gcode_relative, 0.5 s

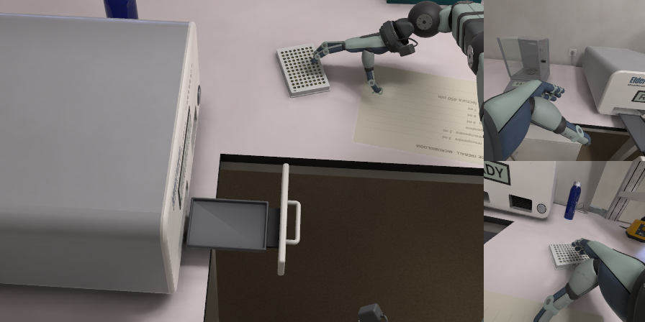R 327 -653 33, 32 49 -81, 91 -41 11, 81, tips 12 -31 89, 18 110 90, 3 111 91, -11 111 88. L 443 3 234, 36 -71 -61, -90 -43 -2, 81, tips 13 10 103, 18 -89 104, 3 -89 105, -11 -90 102. Camera 464 431 1284, 4 -57 -82, -100 -7 0

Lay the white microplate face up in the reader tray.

T1 G91 G1 X3.3 Y-1.3 Z-11.1
